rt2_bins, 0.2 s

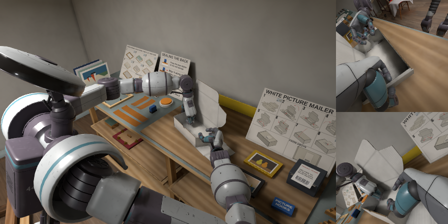R 731 -45 80, 5 96 -28, 100 -6 -1, 11, tips 25 43 148, 22 99 150, 7 49 79. L 815 165 32, 12 38 -92, 28 87 40, 10, tips 25 -36 132, 27 -77 132, 8 -55 83. Base. Camera -42 -705 938, 52 64 -57, 73 -68 -9

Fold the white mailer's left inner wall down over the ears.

0 128 128 128 128 128 128 230 128 128 128 128 128 128 128 128 128 128 128 126 130 127 128 255 128 128 128 128 128 128 128 128 128 128 128 128
